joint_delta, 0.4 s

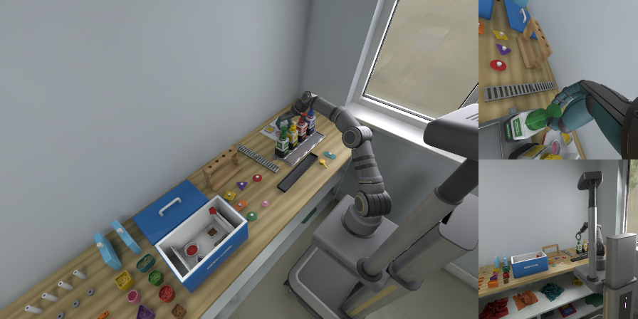R joints 39 48 28 52 11 62 -61, 612 -156 208, 1 -1 -100, 83 56 0, 24, tips 12 21 104, 20 57 105, 6 58 104. Torso joints 582. Base. Camera 31 675 1059, 52 -44 -74, -70 -72 -6

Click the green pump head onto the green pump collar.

R501510500513500483491484t505539481i498481493m499481493 B500500500
